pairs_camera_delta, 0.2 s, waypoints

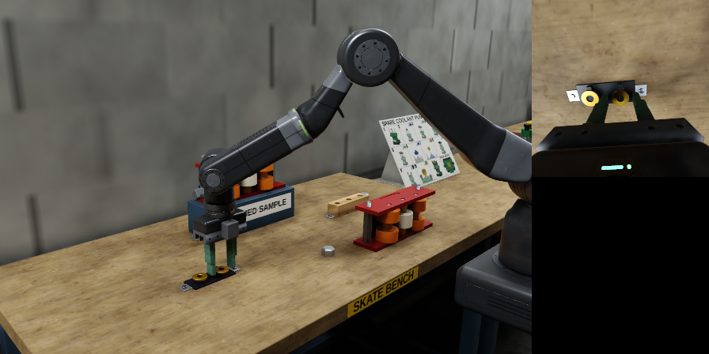R -98 196 1095, 0 96 27, 74 -18 65, 44. Base. Camera 504, -1 -96 -26

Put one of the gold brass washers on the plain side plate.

position x=+0 y=+0 z=+0 grip=-40 | base forward=+0 left=+0 turn_left=+0.0
